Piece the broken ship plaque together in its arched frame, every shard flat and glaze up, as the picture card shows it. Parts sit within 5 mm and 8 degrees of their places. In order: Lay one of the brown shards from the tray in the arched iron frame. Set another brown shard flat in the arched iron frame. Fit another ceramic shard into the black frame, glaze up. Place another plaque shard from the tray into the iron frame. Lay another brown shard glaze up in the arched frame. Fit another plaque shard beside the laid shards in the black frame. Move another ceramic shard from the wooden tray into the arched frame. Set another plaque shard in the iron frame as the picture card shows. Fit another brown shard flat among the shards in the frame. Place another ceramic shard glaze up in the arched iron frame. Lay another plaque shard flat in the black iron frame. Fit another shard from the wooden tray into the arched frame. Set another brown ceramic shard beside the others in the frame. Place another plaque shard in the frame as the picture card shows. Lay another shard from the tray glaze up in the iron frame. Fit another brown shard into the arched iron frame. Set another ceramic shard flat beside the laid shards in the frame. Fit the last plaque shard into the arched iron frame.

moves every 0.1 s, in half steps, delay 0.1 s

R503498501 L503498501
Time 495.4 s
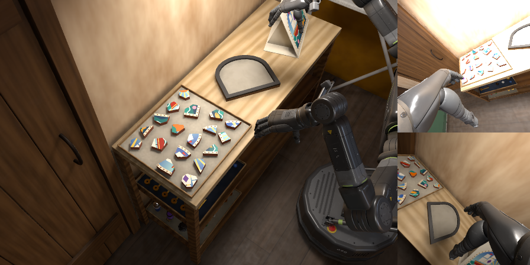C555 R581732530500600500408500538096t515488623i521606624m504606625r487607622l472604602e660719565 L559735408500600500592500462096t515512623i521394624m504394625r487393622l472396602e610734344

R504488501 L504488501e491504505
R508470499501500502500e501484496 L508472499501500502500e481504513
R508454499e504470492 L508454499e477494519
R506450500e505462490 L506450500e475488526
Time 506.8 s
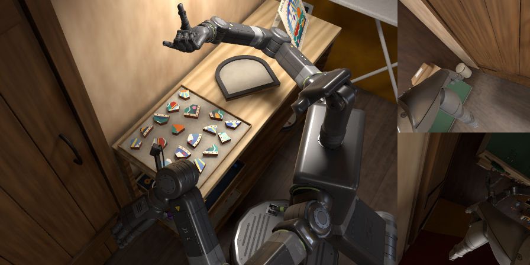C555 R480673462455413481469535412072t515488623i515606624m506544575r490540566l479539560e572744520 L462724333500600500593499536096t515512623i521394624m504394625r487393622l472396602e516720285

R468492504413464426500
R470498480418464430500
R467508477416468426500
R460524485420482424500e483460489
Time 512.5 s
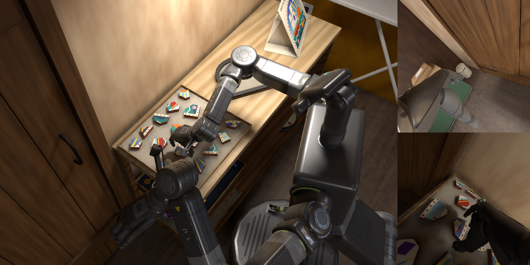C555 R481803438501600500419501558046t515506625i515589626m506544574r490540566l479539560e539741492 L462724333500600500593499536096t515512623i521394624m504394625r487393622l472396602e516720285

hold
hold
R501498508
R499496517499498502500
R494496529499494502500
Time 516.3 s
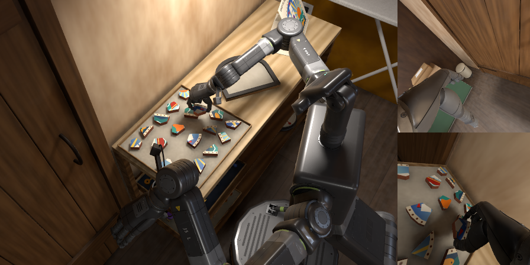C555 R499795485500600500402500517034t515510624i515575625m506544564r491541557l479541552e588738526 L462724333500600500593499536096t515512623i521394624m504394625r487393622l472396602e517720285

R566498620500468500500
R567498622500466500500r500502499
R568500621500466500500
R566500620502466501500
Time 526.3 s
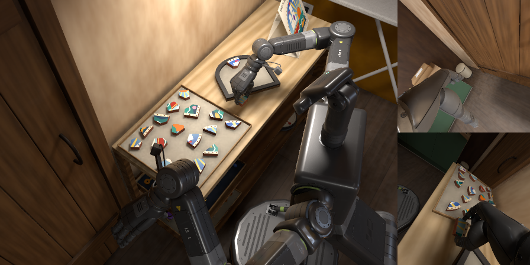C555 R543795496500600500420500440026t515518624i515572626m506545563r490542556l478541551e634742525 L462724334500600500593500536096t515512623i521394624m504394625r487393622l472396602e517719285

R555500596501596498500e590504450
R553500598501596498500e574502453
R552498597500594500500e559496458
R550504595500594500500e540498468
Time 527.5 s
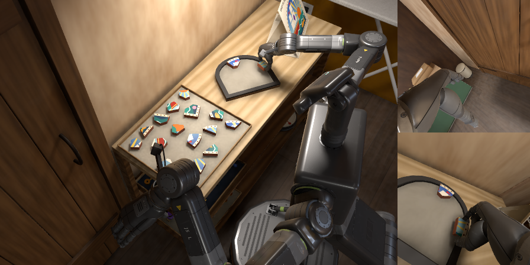C555 R571799549499600500459500591026t515518624i515572626m506545563r490542556l478541551e659743511 L462724334500600500593500536096t515512623i521394624m504394625r487393622l472396602e517719285

hold
R498498499
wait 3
R498498499
R496498499
hold
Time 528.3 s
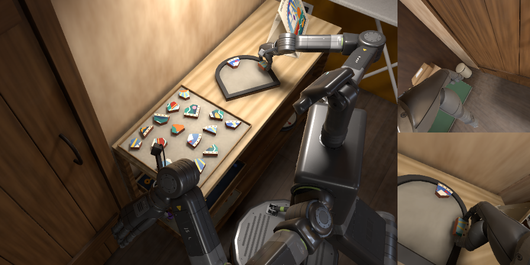C555 R571800549500600500460500592026t515518624i515572626m506545563r490542556l478541551e658742512 L462724334500600500593500536096t515512623i521394624m504394625r487393622l472396602e517719285

R498498499
hold
hold
R500508500t500509499i501490498r500501500
R500518500500500503500t500508499i501491498
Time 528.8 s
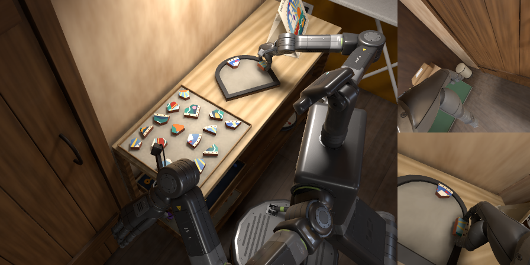C555 R571800549500600500460500592026t515518624i515572626m506545563r490542556l478541551e658742512 L462724334500600500593500536096t515512623i521394624m504394625r487393622l472396602e517719285

R500522500t500506499i501493498m500500501r500500501l500500501
R500518500t499506499i500494499m500500502l500500502
R498514499t499505499i500495499m500499503r500499502l500499502
R498510499m500499503r500499502l501499502
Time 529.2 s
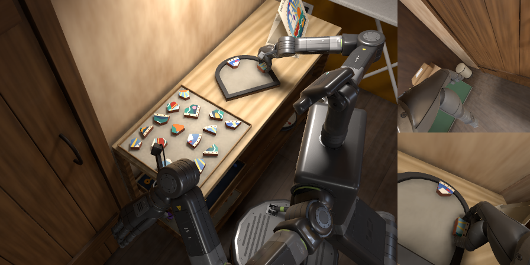C555 R571804549499600500460500592027t515517624i515572625m506545564r490543557l478541552e658742512 L462724334500600500593500536096t515512623i521394624m504394625r487393622l472396602e517719285

R498506499t501505500m500499503r500499503l501499502
R500502500t501504500i501496500
Rm500500502l500500502
Rr500500501
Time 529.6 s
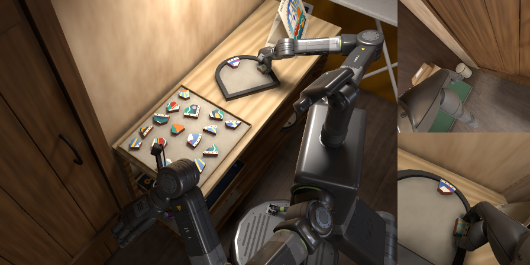C555 R571806549499600500460500592027t514516624i515573625m506544567r490541560l479540554e658742512 L462724334500600500593500536096t515512623i521394624m504394625r487393622l472396602e517719285

hold
Rm500500501r500500501
Rt500503500i500497500
Rt500501500i500499500
R498496499t500499500i500501500m500500499r500500499
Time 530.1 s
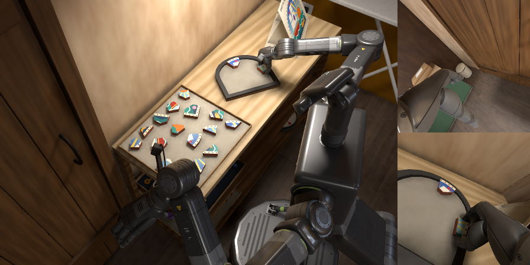C555 R571806549499600500460500592027t514516625i515573626m506544569r490541561l478540556e658742512 L462724334500600500593500536096t515512623i521394624m504394625r487393622l472396602e517719285

R498494499t500499500i500501500
R498488499t500498500i500502500
R500474497t500497500i500503500
R495462493500502500500t500496500i500506500m500500501r500500501
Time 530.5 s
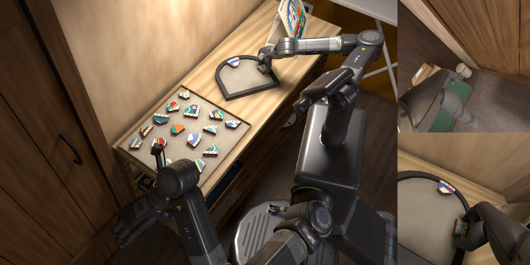C555 R571804549499600500460500592030t514515625i515575626m506544568r490541561l478540556e658742512 L462724334500600500593500536096t515512623i521394624m504394625r487393622l472396602e517719285

R483462477500506500500t500498500m500500503r500500502l500500502
R467468459500510500500t501501500m500500504
R448480432498516499500m500500504r500500502e444508539
R432492410500522497500m500500503r500500502l500500501e412506554
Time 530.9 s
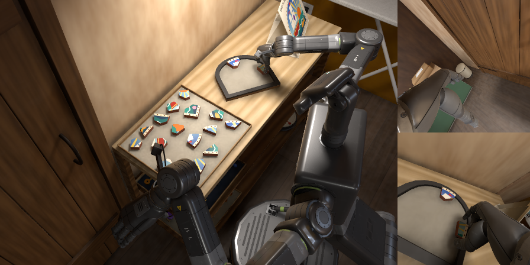C555 R566797543499600500465500594034t515513625i515580626m506543572r490541562l478540557e656742514 L463724334500600500593500536096t515512623i521394624m504394625r487393622l472396602e517719285

R418498396501524498500l500500501
R416502392498526499500r500500502
R415498391500526500500
R417498390500526500500r500499501l501499501
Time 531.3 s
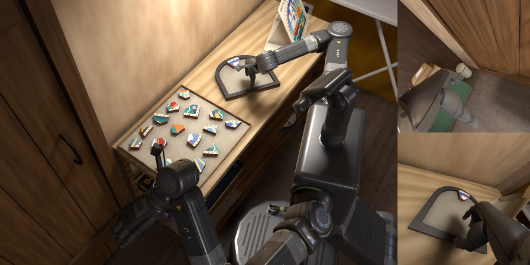C555 R550797521499600500483500599033t515514625i515580626m506543574r490541565l478540558e632742526 L462724334500600500593500536096t515512623i521394624m504394625r487393622l472396602e517720285

R417498390498526499500r500499501e313496509
R416500389498526499500e306478484
R416504389500526500500e314458463
R417508390500526500500e323446436
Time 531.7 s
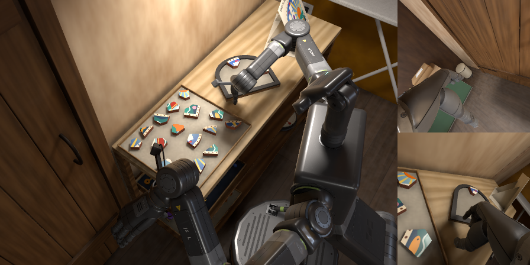C555 R532797497500600500502500600033t515514625i515580626m506543574r490540566l479539559e592741527 L462724334500600500593500536096t515512623i521394624m504394625r487393622l472396602e517719285

R419512392500526500500e340438416
R423518396500524500500e357442402
R438518413499520502500e393454409
R451516432497516500500e426464424
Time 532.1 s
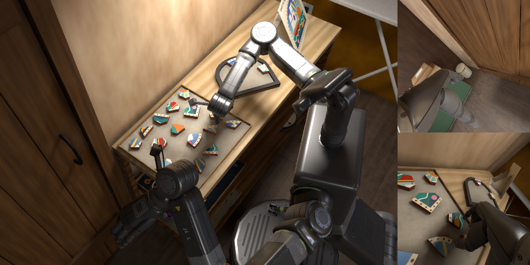C555 R516801475500600501520499598033t515514625i515580626m506543574r490540566l479539559e557729510 L462724333500600500593500536096t515512623i521394624m504394625r487393622l472396602e517719285

R470508458497510500500e456474447
R487504481e478488471
R497502495499500502500e492492488
Re497496495
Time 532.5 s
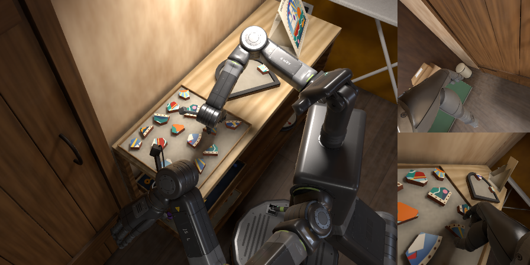C555 R510803466500600500527500596033t515514625i515580626m506543574r490540566l479539559e546723498 L462724333500600500593500536096t515512623i521394624m504394625r487393622l472396602e517719285

hold
hold
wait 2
R505496504
R507496504
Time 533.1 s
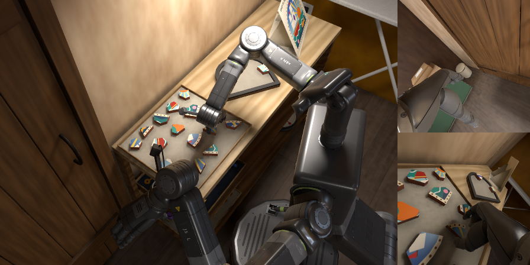C555 R510803466500600500526500596033t515514625i515580626m506543574r490540566l479539559e546723497 L462724333500600500593499536096t515512623i521394624m504394625r487393622l472396602e517719285

hold
hold
hold
R502504501t500505500i500494500
R502510501
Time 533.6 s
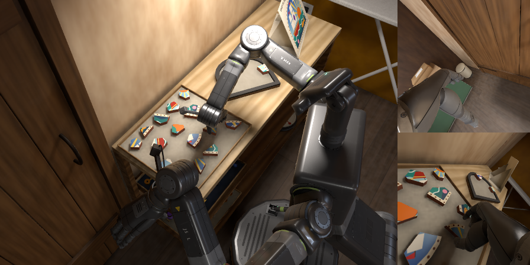C555 R510803467500600500526500596033t515514625i515580626m506543574r490540566l479539559e547723498 L462724333500600500593499536096t515512623i521394624m504394625r487393622l472396602e517719285

R502514501t500505500i500494500
R502516501t500504500i500492500
R503516503t500504500i500492500
R504514501t500504500i500492499
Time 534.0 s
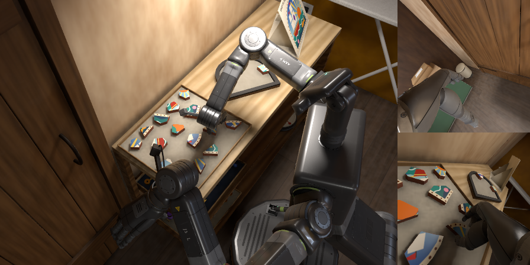C555 R510806467500600500526500596024t515519625i515573626m506543574r490540566l479539559e546724498 L462724333500600500593499536096t515512623i521394624m504394625r487393622l472396602e517719285

Rt500505499i500492499
Rt500505500i500497500
Rt500504499i501495499
R502500501t500508498i501491497m500500498r500500498l500500498
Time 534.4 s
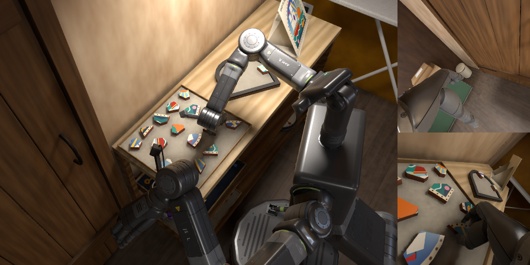C555 R510807467500600500526500596018t515522625i515567626m507543574r490540566l479539559e546726498 L462724333500600500593499536096t515512623i521394624m504394625r487393622l472396602e517719285

Rt501512497i502487496m500500497r500500497
Rm500500497l501500497
Rm500500497r500500497
R503496500m500500497r500500497l501501498
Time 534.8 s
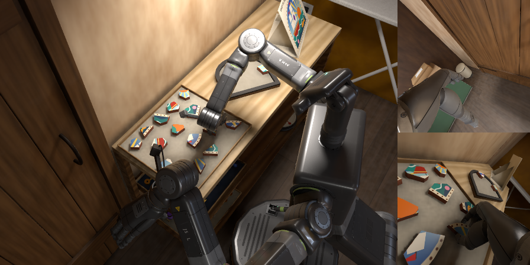C555 R510808467500600500526500596017t515523624i516565625m507544571r491540563l479539557e546726497 L462724333500600500593499536096t515512623i521394624m504394625r487393622l472396602e517719285

R502492501m500500497l500500498
R502482501m500500497r499500497l500500498
R503462503
R506446505500502500500m500500497r500501497l500501498
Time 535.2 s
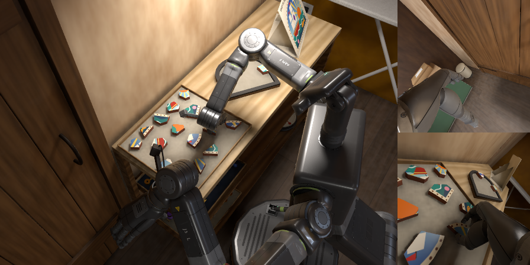C555 R510806467500600500526500596017t515523624i516565625m507544568r490540560l479539554e546725498 L462724333500600500593499536096t515512623i521394624m504394625r487393622l472396602e517719285

R514444517500506500500e522462511
R523454535500510500500m500500497r500501498l500501498e534452516
R541472563500518500500e550466534
R555488586500526500500e567486554
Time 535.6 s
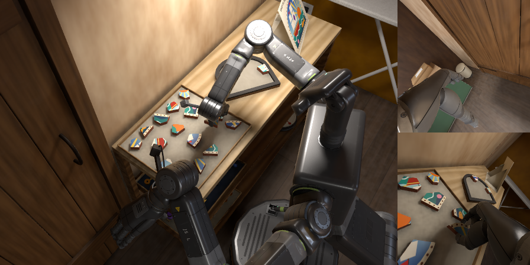C555 R513796471500600500530500595017t515523624i516565625m507544564r490541558l479541552e551717500 L462724333500600501593499536096t515512623i521394624m504394625r487393622l472396602e516720285

R563496601500530500500m500501499r500501499l500501499e579498562
R567498607500532500500
R568498608500534500500
R571498608501534498500r499501499
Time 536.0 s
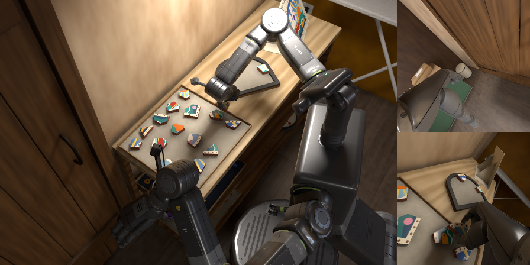C555 R525794491500600500550501587017t515523624i516565625m507545563r490542556l478542551e568716513 L462724333500600500593499536096t515512623i521394624m504394625r487393622l472396602e516720285

R571498611501532498500
R568498608501532498500
R568500608502532501500
R570500609503534500500
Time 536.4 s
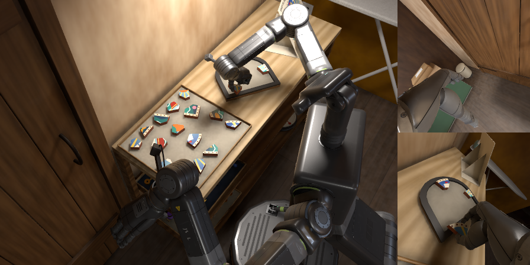C555 R539794515500600499569500572017t515523624i516565625m507545563r490542556l478542551e589721524 L462724333500600500593500536096t515512623i521394624m504394625r487393622l472396602e517720285

R570502606501534498500
R567504607500532500500
R567508607502532501500
R565512603503530500500
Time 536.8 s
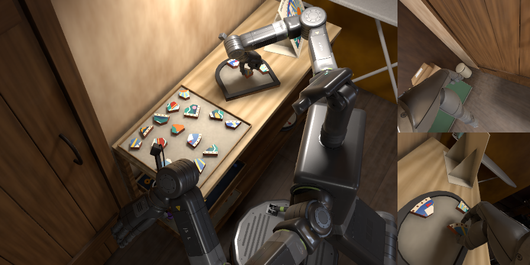C555 R553795538500600499585501553017t515523624i516565625m507545563r490542556l478542551e607729528 L462724334500600500593500536096t515512623i521394624m504394625r487393622l472396602e516720285

R555512586501526498500
R541510566501520498500
R523506541503512500500
R511502518503506500500
